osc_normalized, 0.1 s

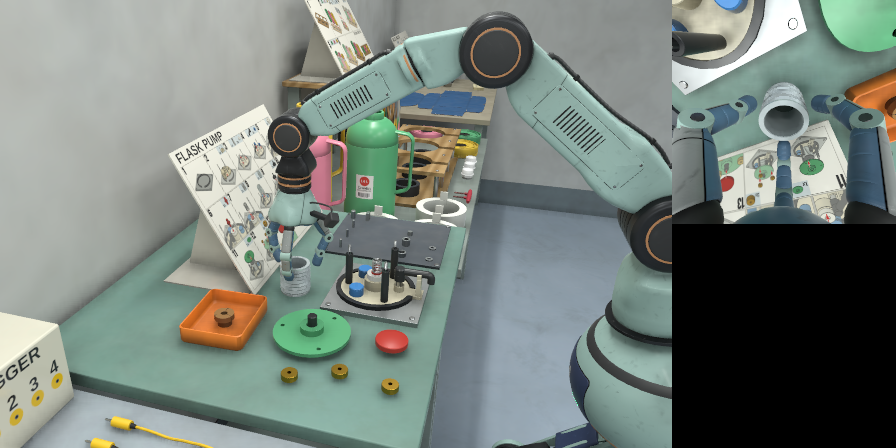R 562 25 59, 1 0 -100, 81 58 1, 67, tips 0 -42 146, 36 21 147, -36 21 146. Base. Camera 222 915 568, 26 -87 -41, -96 -29 1

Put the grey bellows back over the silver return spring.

[0.000, 0.000, 0.000, 0.000, 0.000, 0.000, 0.05, 0.000, 0.000, 0.000, 0.000, 0.000, 0.000, 0.000, 0.000, 0.000, 0.000, 0.000, 0.000]
